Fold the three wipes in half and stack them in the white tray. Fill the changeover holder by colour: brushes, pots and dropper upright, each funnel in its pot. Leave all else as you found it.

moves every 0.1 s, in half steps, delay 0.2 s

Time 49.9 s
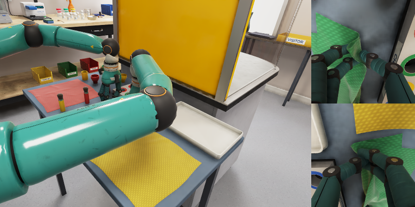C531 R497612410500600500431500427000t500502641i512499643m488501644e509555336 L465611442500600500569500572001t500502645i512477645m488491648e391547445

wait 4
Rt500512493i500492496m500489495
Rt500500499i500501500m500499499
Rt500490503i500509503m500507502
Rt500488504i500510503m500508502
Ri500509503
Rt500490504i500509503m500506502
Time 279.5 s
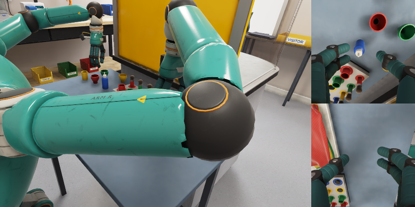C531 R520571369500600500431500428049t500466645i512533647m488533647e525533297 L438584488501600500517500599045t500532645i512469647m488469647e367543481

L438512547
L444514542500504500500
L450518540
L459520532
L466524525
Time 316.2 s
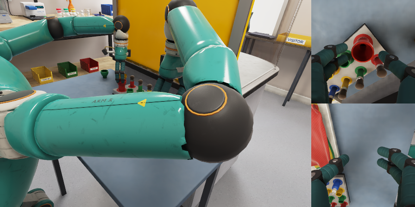C531 R520571369500600500431500428049t500466645i512533647m488533647e525535298 L470592468498600499498500600054t500536646i512465647m488465647e398545475

L471476540i500499500
L469492547m500499500
L466502552500502500500i500499500
L464504556
L462506558
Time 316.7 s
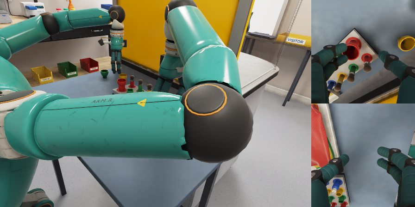C531 R520571369500600500431500428049t500466645i512533647m488533647e525535298 L464584477500600499499501600055t500537646i512465647m488465647e392542477

L460506562
L460508562503502500500
L462508560t500501500i500499500m500499500
L462510560500502500500e473500505
L462510558e474498503
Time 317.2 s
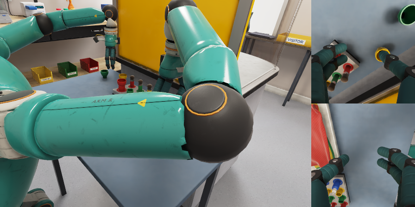C531 R520571369500600500431500428049t500466645i512533647m488533647e525535298 L454586493500600500501500600056t500537646i512464647m488464647e383544480

L464510554
L466514549
L469516544
L471522540
L472528539
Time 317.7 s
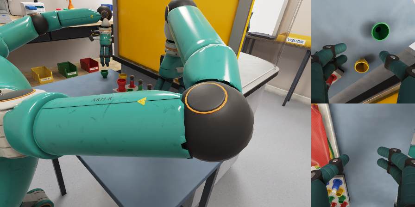C531 R520571369500600500431500428049t500466645i512533647m488533647e525534298 L444589508500600499502501600057t500538646i512463647m488464647e376544481

L476532533
L485520520
hold
hold
hold
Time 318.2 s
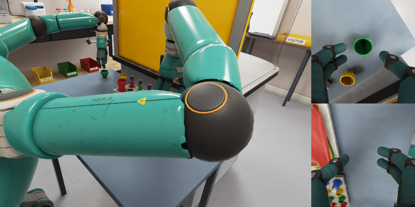C531 R520571370500600500431500428049t500466645i512533647m488533647e525534298 L438595517500600499502501600057t500538646i512463647m488463647e373547482

hold
L500510500500502500500
L502520499
L502524499
L502520499
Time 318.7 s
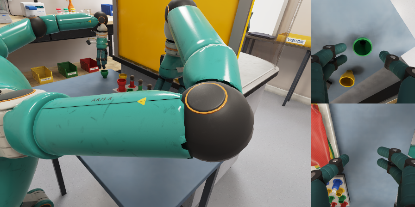C531 R520571369500600500431500428049t500466645i512533647m488533647e525534298 L438597517500600500503500600057t500538646i512463647m488463647e373548482

L500520500
L500518500t500499500i500501500m500501500
L500516500
L500516500
L500516500t500496500i500503500m500503500
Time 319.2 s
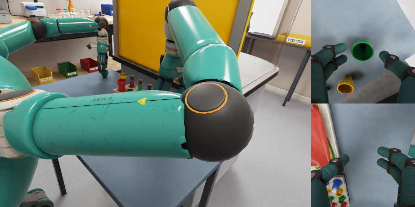C531 R520571369500600500431500428049t500466645i512533647m488533647e525534298 L438602517500600500503500600056t500537646i512464647m488464647e373550482

L500512500t500499500i500501500m500501500
L500506500
hold
L500500500
hold
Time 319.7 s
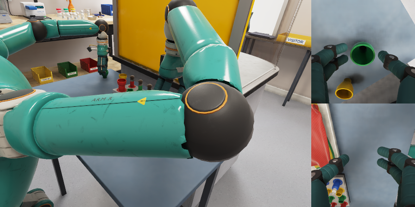C531 R520571369500600500431500428049t500466645i512533647m488533647e525534298 L438605517500600500503500600053t500536646i512465647m488465647e373551482

Lt500496500i500504500m500504500
Lt500495500i500505500m500505500
Lt500495500i500505500m500505500
Lt500495500i500505500m500505500
Lt500495500i500505500m500505500
Lt500494500i500505500m500505500
Lt500497500i500505500m500502500
Li500501500
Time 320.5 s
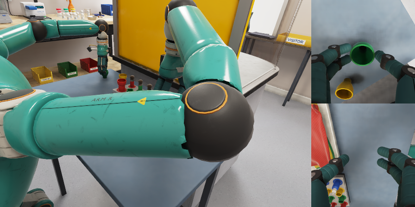C531 R520571369500600500431500428049t500466645i512533647m488533647e525534298 L438605517500600500503500600039t500529646i512472647m488472647e373551482

Lt500495498i500503499m500504499
Lt500491497i500505498m500507498
Li500506498
Lm500507498
Li500506499
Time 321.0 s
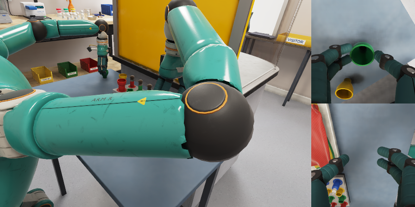C531 R520571369500600500431500428049t500466645i512533647m488533647e525534298 L438605517500600500503500600037t500527645i512474646m488473647e373551482

hold
hold
L502482499
L502464496
L503458495
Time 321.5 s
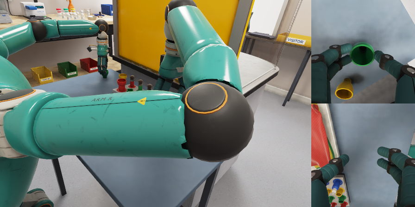C531 R520571370500600500431500428049t500466645i512533647m488533647e525534298 L438604517500600499503501600036t500527645i512474647m488473647e373551482

L504462492
L508464488
L512466480
L520464468500502500500
L527464457
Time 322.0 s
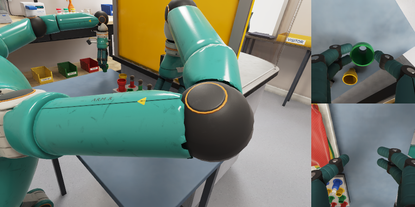C531 R520571369500600500431500428049t500466645i512533647m488533647e525534298 L439594515500600500503500600036t500527645i512474647m488473647e373547482

L533464449498502501500
L538468445498502501500
L541470443499502498500
L541474440497502500500
L541480440
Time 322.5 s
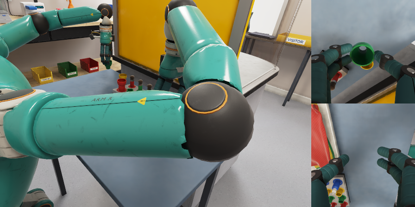C531 R520571369500600500431500428049t500466645i512533647m488533647e525534298 L448585502500600500505500600036t500527645i512474647m488473647e378543481

L541486440498502501500e531486490
L544492440
L544494440
L547496437
L550496435499500498500
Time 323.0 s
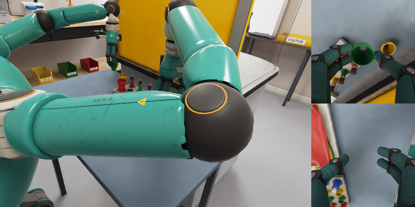C531 R520571369500600500431500428049t500466645i512533647m488533647e525534298 L460580483499600499506501600036t500527645i512474647m488473647e389540478

L551496434
L550496438
L544498447
L541502453
L535510461
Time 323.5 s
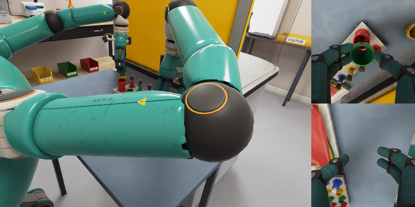C531 R520571369500600500431500428049t500466645i512533647m488533647e525534298 L472580468500600498506502600036t500527645i512474647m488473647e399539474

L531518466
L525528474
L519532482
L509528489
L505524493
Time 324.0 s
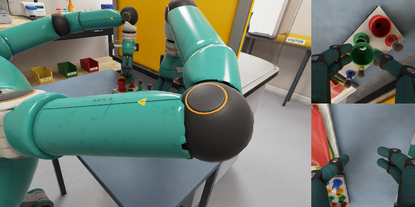C531 R520571369500600500431500428049t500466645i512533647m488533647e525534298 L481584458500600498506502600036t500527645i512474647m488473647e408541469

L502522499
L500518500
L500510500
hold
hold
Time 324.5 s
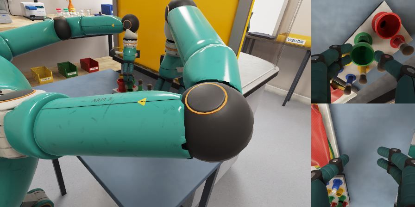C531 R520571369500600500431500428049t500466645i512533647m488533647e525534298 L482590457500600498506502600036t500527645i512474647m488473647e409544469

hold
L500502500
L498504501
L498508501
L500508500
L500510500
L499512498
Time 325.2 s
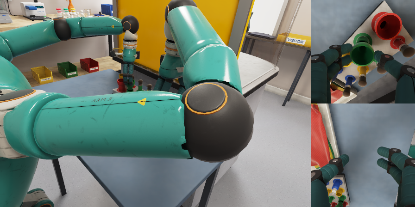C531 R520571369500600500431500428049t500466645i512533647m488533647e525534298 L482592457500600498506502600036t500527645i512474647m488473647e409545469

L499512498
L500512500
L500512500
L500512500
L500508500
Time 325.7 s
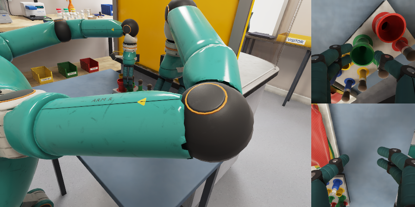C531 R520571369500600500431500428049t500466645i512533647m488533647e525534298 L482595457500600498506502600036t500527645i512474647m488473647e409547470

L500504500
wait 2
Lt500496499i500503499m500503499
Lt500501500i500501500m500501500
Lt500502500i500498500m500499500
Lt500503500i500497500m500497500
Lt500503500i500496500m500496500
Lt500506500i500493500m500493500
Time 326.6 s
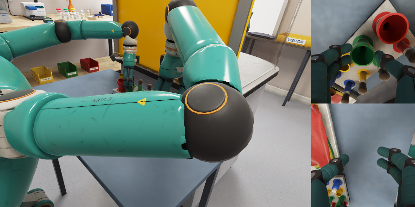C531 R520571369500600500431500428049t500466645i512533647m488533647e525534298 L482596457500600498506502600040t500529645i512473647m488472647e409547470

Lm500495500
Lm500497500
hold
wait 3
L500490500
L500478500
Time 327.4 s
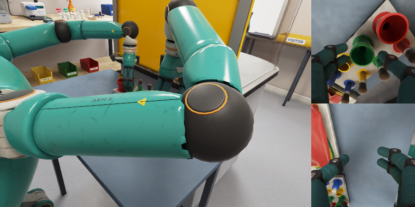C531 R520571369500600500431500428049t500466645i512533647m488533647e525534298 L482596457500600498506502600052t500535645i512466647m488466647e409547470

L500470500
L501466502t500502500i500498500m500498500
L496460511501496502500
L491460523503492500500
L487474537503490500500
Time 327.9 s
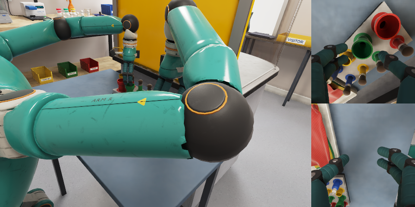C531 R520571369500600500431500428049t500466645i512533647m488533647e525534298 L481588458500600499505501600054t500536645i512465647m488465647e409543469

L483492548503490500500
L482502559500490500500
L481504568500488500500
L479504575500488500500
L479502578500490500500t500501500i500499500m500499500
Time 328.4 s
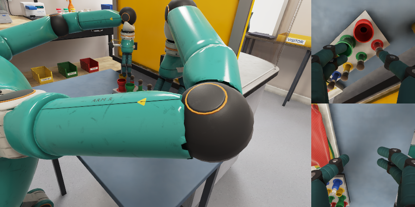C531 R520571369500600500431500428049t500466645i512533647m488533647e525534298 L477585470500600499496501600056t500537645i512464647m488464647e405542471

L479502575500490500500
L479504572503488500500
L480506566503488500500
L481506558500490500500
L483510548500494500500
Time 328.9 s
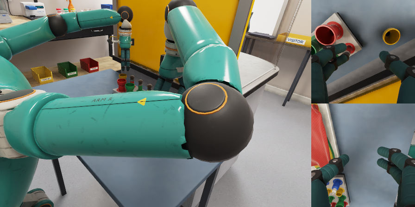C531 R520571369500600500431500428049t500466645i512533647m488533647e525534298 L471586492500600500484500599057t500538645i512463646m488464646e401543473

L484516540501496502500
L484522537503496500500
L486528533502496499500
L486534530
L488536523500498500500
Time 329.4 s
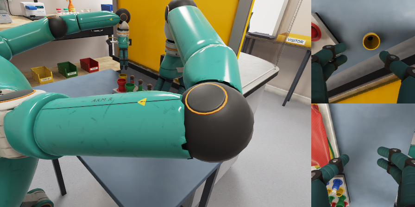C531 R521571369500600500431500428049t500466645i512533647m488533647e525534298 L467590503500600500480500598057t500538645i512463646m488464646e400544474

L493522514
L498508504
hold
hold
hold
L502508499
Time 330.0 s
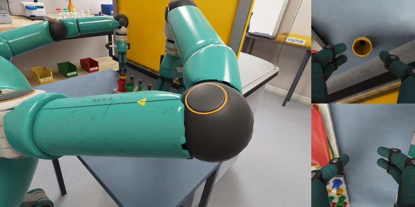C531 R520571369500600500431500428049t500466645i512533647m488533647e525534298 L465596507500600500479500598057t500538645i512463646m488464646e399548475

L502518499
L502522499
L503520500
L502518499
L500518500t500499500i500501500m500501500
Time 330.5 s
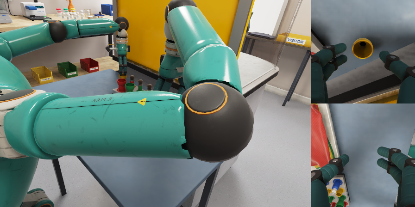C531 R520571369500600500431500428049t500466645i512533647m488533647e525534298 L466600507500600500479500598057t500538645i512463646m488464646e399550475

L498516501
L500516500
L500514500t500496500i500503500m500503500
L500512500t500499500i500501500m500501500
L500508500
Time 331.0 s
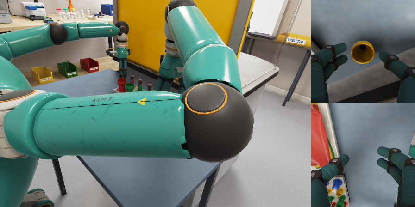C531 R520571369500600500431500428049t500466645i512533647m488533647e525534298 L466604507500600500479500598056t500537645i512464646m488464646e398552476

hold
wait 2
Lt500495500i500505500m500505500
hold
Lt500495500i500505500m500505500
Lt500495500i500505500m500505500
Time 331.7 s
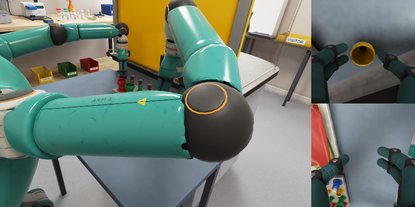C531 R520571369500600500431500428049t500466645i512533647m488533647e525534298 L466605507500600500479500598047t500533645i512468647m488468647e398553476

Lt500495500i500505500m500505500
Lt500495500i500505500m500505500
Lt500499500i500505500m500501500
Lt500498500i500501500m500501500
Lt500495498i500503499m500504499
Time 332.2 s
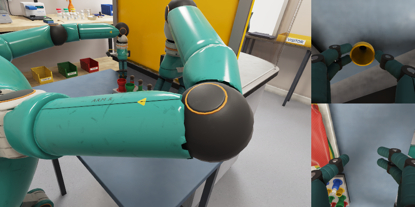C531 R520571369500600500431500428049t500466645i512533647m488533647e525534298 L466605507500600500479500598038t500528646i512474647m488473647e398552476

Lt500492498i500504499m500505499
Lt500494498i500504499
Lt500494499
hold
Lm500505499
hold
